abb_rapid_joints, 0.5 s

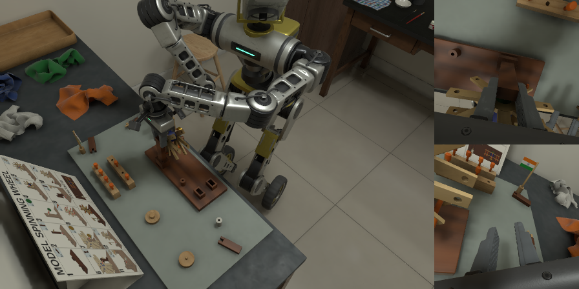R joints 125 -1 -141 135 -122 93 122, 409 -163 100, 80 -44 -41, -10 -77 62, 24. L joints 94 -2 -80 60 87 -99 49, 500 -52 145, 3 0 -100, -23 -97 -1, 25. Torso joints 305. Base. Camera 944 473 938, -52 -36 -77, -59 81 2
T_ROB_R: MoveAbsJ [124.9,-1.0,-141.4,135.1,-122.4,92.8,122.5], vmax, fine, tool0;
T_ROB_R: g_MoveTo 23.6;
T_ROB_L: MoveAbsJ [94.0,-2.3,-80.3,60.1,87.3,-99.5,49.3], vmax, fine, tool0;
T_ROB_L: g_MoveTo 24.9;
Set_torso [304.7];
Set_base [0.0,0.0,0.0];

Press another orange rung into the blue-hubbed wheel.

T_ROB_R: MoveAbsJ [130.3,35.8,-146.2,128.2,-137.6,65.4,73.3], vmax, fine, tool0;
T_ROB_L: MoveAbsJ [93.6,-2.4,-80.4,60.0,87.5,-99.5,49.0], vmax, fine, tool0;
T_ROB_L: g_MoveTo 0.1;
Set_torso [306.1];
